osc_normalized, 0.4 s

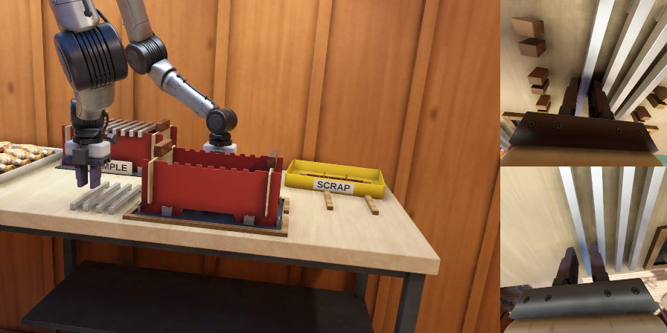R 61 27 889, 0 0 -100, 100 -9 0, 22. L 368 265 860, 0 0 -100, 100 -8 0, 21. Base. Camera 472 -986 1219, -1 97 -25, 100 3 7

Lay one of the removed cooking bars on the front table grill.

[0.000, 0.000, 0.000, 0.000, 0.000, 0.000, 0.53, 0.000, 0.000, -0.004, 0.000, 0.000, 0.000, 0.86, 0.000, 0.000, 0.000]
